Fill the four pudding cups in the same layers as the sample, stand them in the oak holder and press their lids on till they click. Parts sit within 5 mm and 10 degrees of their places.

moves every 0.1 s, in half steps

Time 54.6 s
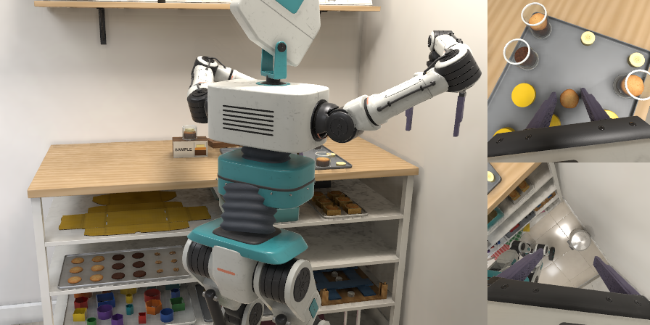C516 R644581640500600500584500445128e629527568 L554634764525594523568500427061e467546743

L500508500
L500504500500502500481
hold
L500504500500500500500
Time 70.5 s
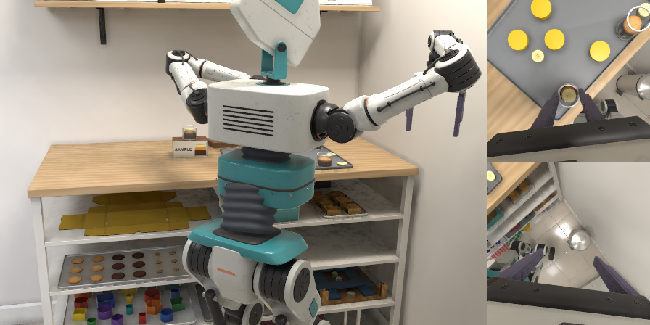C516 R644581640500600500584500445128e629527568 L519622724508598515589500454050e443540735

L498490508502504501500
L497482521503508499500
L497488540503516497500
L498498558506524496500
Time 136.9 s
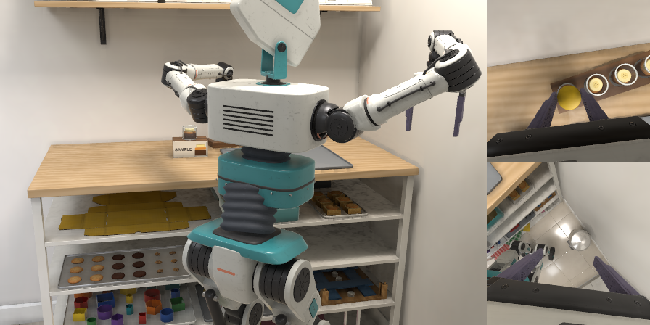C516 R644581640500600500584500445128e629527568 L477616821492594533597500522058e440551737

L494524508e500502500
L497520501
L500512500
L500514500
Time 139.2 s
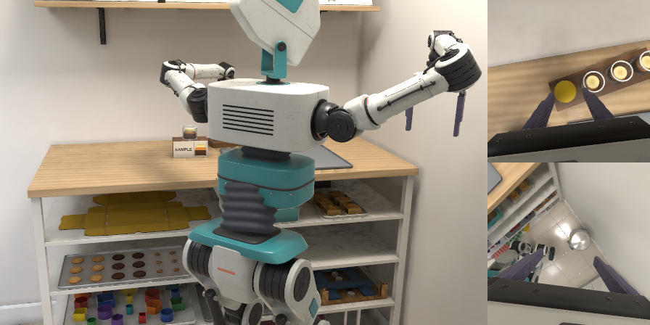C516 R644581640500600500584500445128e629527568 L481615817493593535598500520071e437550736

L562496432506508501500
L571500427506508501500e494488493
L572500425506508501500
L572502423505510502500
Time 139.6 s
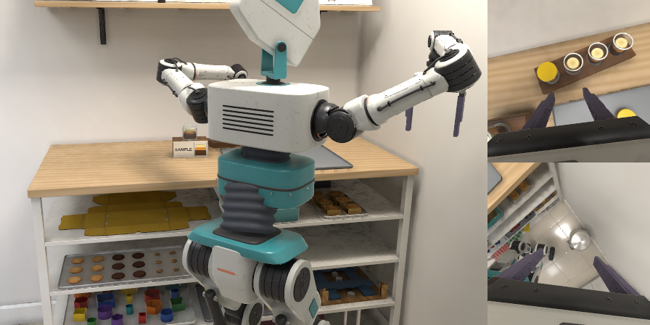C516 R644581640500600500584500445128e629527568 L495614802495591542599500514071e435548734

L572504423505510502500
L572504425506508501500
L572504425507508499500e531482510
L570506424506510501500e543476511
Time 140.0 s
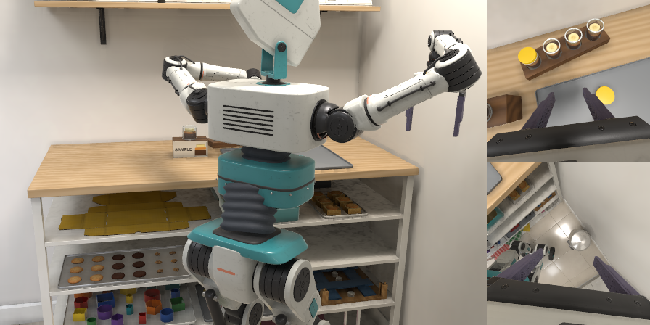C516 R644581640500600500584500445128e629527568 L511615785497588547600500507071e441545736

L570508424506510501500e553476513
L572508425506510501500
L572508425506510501500
L571512422506508501500
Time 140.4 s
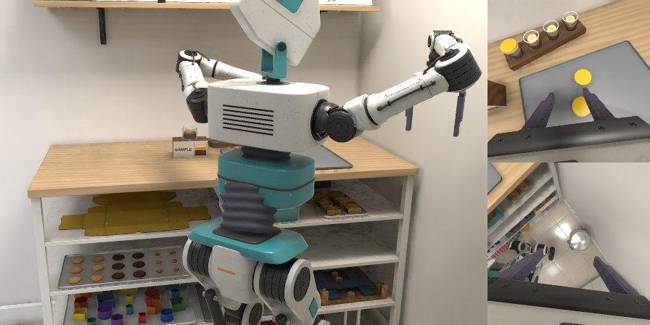C516 R644581640500600500584500445128e629527568 L527616768500585552600501500071e455540739

L572512425507508499500e589484508
L572514425507510499500e594486501
L572516425507510499500e598492497
L568522428507508499500e602500494
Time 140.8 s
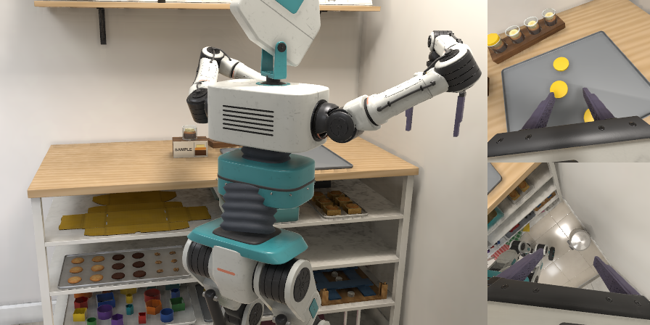C516 R644581640500600500584500445128e629527568 L543619751504582558600500493071e476537740

L564526432507508499500e600508488
L554528443505508498500e585514486
L536530459503506499500
L519526478
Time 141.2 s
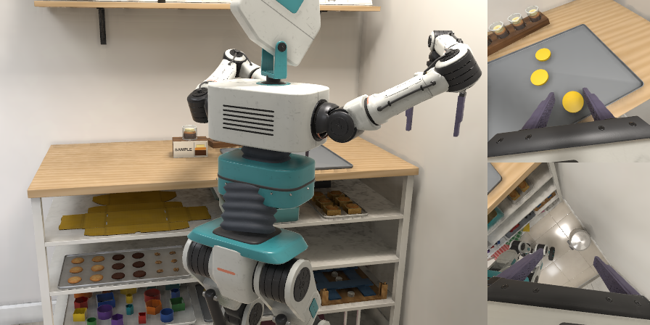C516 R645581640500600500584500445128e629527568 L554626738507579561599500488071e495540737

L508514493500502500500
hold
hold
hold
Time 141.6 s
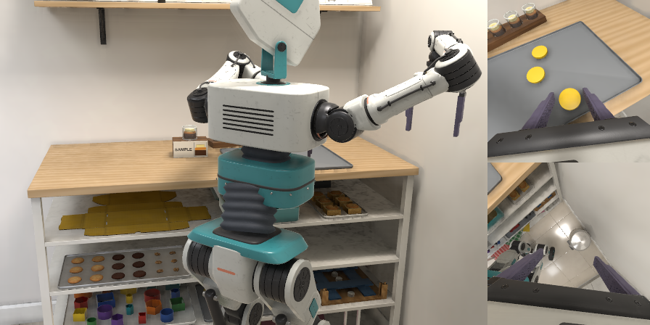C516 R644581640500600500584500445128e629527568 L555627737508579561599500487071e496541737

hold
L500508500
L501518498
L501520498
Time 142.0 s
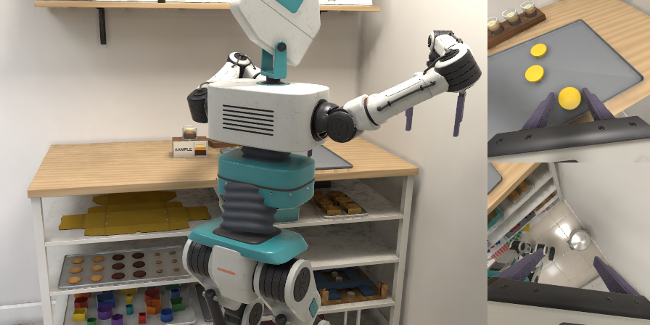C516 R644581640500600500584500445128e629527568 L555630737508579561599500487071e497542737

L500516500
L500512500
L500506500
L500502500
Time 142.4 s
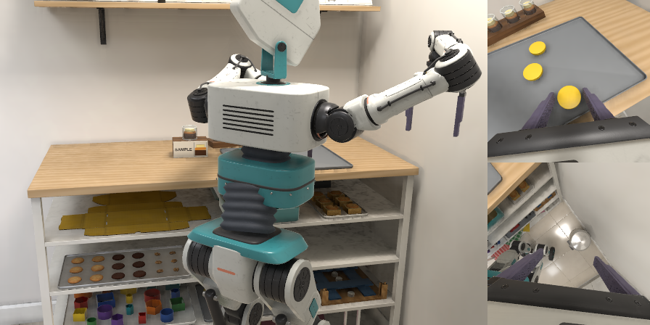C516 R644581640500600500584500445128e629527568 L555632737508579561599500487071e498544737

L500502500500500500480
hold
hold
hold
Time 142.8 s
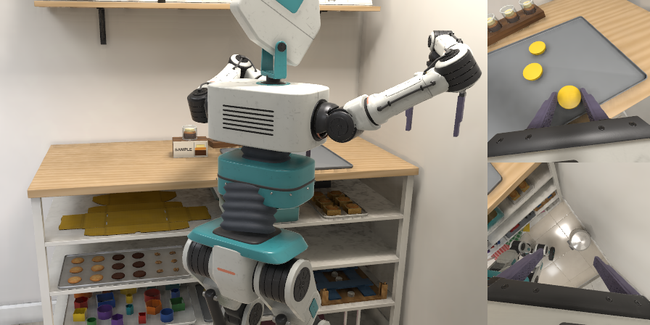C516 R644581640500600500584500445128e629527568 L555632737508579561599500487058e498544737

hold
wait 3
L498482508
L496464518
L492460541500502500500
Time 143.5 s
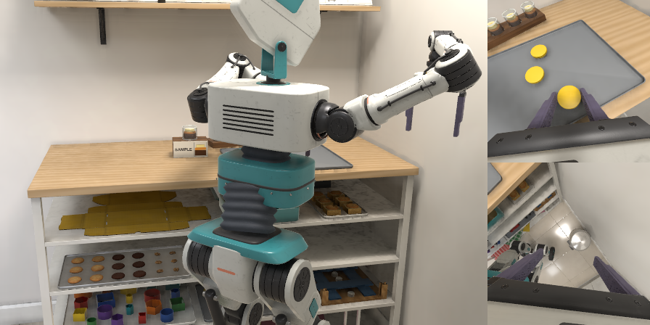C516 R645581640500600500584500445128e629527568 L555628739508579561599500487058e495542737

L489464563
L484468583500504500500e432482509
L483474595e428488509
L482478602501504498500e430500508
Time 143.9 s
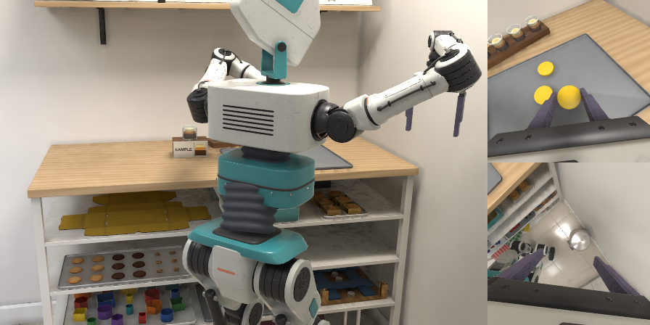C516 R644581640500600500584500445128e629527568 L552621756509579560599500485058e481539740

L481480604503506499500e438504507
L481484604503506499500e445508506
L481486604501504498500e454510503
L479490603500504500500
